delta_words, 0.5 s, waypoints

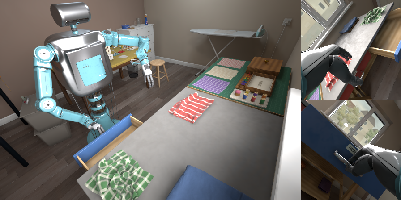R -384 784 683, 55 71 -44, 55 -70 -45, 0, tips 15 39 123, 21 52 125, 2 51 124. L -54 512 935, 1 100 -4, -43 4 90, 81, tips 15 1 124, 21 -94 125, 4 -95 125. Base. Camera 1461, -4 58 81, 100 7 0

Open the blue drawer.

R left 15 up 4 away 10 tipaway 0t505537479i498472484m503490494 L left 1 up 1 away 1 open 1t500500500i500499500m500500500 B500500500
